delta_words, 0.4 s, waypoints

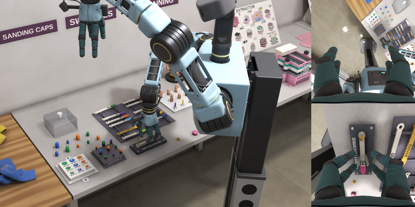R 0 1121 1448, 0 100 1, -57 -1 82, 32, tips 19 -24 131, 19 24 131, -19 24 131, -19 -24 131. L -175 545 1157, 0 100 0, 8 0 100, 112, tips 19 66 131, 19 -66 131, -19 -66 131, -19 66 131. Base. Camera 1168, 2 55 84, 100 -3 0

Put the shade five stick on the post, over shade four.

R left 15 up 40 away 64 ccw 1t500500500i500500500m500500500r500499500 L right 0 tipaway 0 B500500500
